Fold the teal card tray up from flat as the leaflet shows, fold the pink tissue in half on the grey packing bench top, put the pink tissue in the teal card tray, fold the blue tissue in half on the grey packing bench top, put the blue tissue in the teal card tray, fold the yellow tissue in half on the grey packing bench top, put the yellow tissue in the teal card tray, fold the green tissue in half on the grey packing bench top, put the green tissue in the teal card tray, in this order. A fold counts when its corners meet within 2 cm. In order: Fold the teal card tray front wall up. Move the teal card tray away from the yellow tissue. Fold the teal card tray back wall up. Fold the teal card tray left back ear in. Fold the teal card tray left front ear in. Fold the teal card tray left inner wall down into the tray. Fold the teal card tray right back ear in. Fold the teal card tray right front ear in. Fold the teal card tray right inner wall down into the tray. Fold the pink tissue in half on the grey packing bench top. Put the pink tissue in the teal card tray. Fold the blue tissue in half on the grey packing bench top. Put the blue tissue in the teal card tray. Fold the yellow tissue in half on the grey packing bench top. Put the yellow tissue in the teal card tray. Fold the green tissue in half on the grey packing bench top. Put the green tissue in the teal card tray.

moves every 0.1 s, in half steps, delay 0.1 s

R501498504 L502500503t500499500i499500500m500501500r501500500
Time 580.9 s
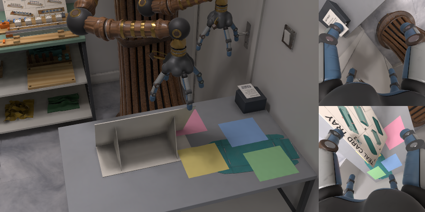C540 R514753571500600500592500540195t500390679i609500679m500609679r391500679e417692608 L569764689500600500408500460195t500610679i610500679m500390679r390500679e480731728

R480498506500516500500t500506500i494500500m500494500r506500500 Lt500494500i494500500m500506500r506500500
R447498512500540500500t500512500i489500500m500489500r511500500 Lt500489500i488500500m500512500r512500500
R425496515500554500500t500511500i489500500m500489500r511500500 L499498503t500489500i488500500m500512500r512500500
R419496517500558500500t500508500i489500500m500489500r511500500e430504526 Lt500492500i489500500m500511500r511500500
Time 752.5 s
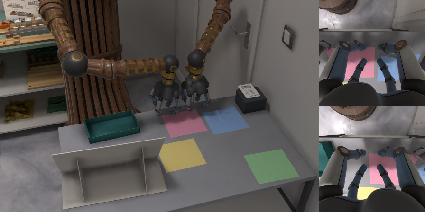C540 R501822627491599508587512452055t500462679i537500678m500537679r463500678e408733593 L539822638502599512548489587055t500537678i538500679m500463678r463500679e575710718

hold
hold
R497498499
hold
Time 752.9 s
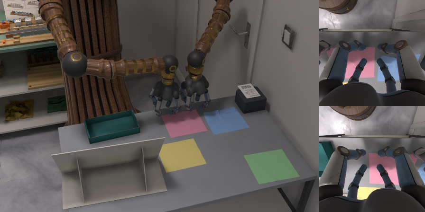C540 R501822627492599508587511452055t500462679i537500678m500537679r463500678e408733593 L539822637502599511548489587055t500537678i538500679m500463678r463500679e575710718

hold
hold
R498520501 L498522501
R498540501 L498542501
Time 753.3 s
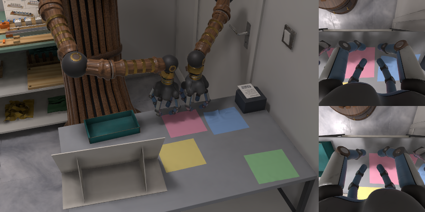C540 R501822627492599508587511452055t500462679i537500678m500537679r463500678e408733593 L539822637502599511548489587055t500537678i538500679m500463678r463500679e575710718

R497538499 L498538501
R497520499 L498518501
R497506502 L496506501
Rm500501501 L497500502
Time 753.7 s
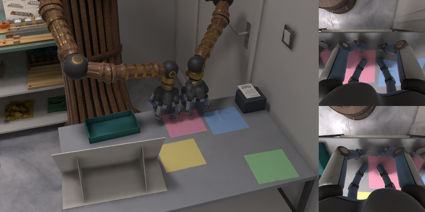C540 R501829626492599508587511452054t500462679i537500678m500536678r463500678e408737595 L539829637502599512548489587054t500537678i538500679m500463678r463500679e574715717

R496500505 L496500505m501499501
R496500508 L497500509
R493500515m500502501 L494500516e501496502
R492500520 L493500522m501498502
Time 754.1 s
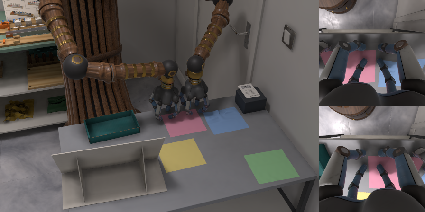C540 R501829628492599508587511452054t500462679i537500678m500536678r463500678e408737595 L539829638502599511548489587054t500537678i538500679m499464678r463500679e574715718

R491500523e504500502 L491500523
R491500523m501502501e504500502 L491500523m501498502
R491500523e502504503 L490502524
R491500523e502506503 L490502524m502498501
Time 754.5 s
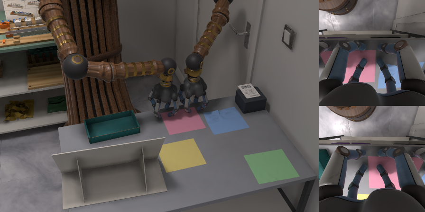C540 R499829632492599508587511452055t500462679i537500678m499537679r463500678e408737595 L537829643502599511548490587054t500537678i538500679m499464679r463500679e575714721

R491502523e502506503 L491502523m502497501
R491502523e502504503 L491502523
R490500524 L491502523
R490500524 L491502526
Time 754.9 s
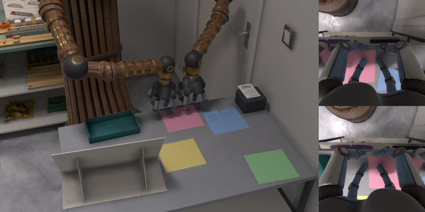C540 R498829637492599508587510452055t500462679i537500678m500537679r463500678e408738595 L536829647502599511548490587054t500537678i538500679m500463679r463500679e576713724

R491502523m501502501 L491502526
R491502523 L491502523m502497501
R490502524 L491502523
R491502523 L491502523
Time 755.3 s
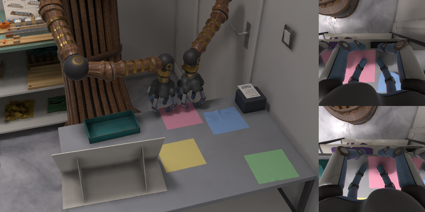C540 R497829641492599508587510452055t500462679i537500678m500537679r463500678e408739596 L535829652502599511548490587055t500537678i538500679m500463679r463500679e576713728

R492502517 L494500519m501497502
R495502513m502502501 L495500513
hold
R495500503
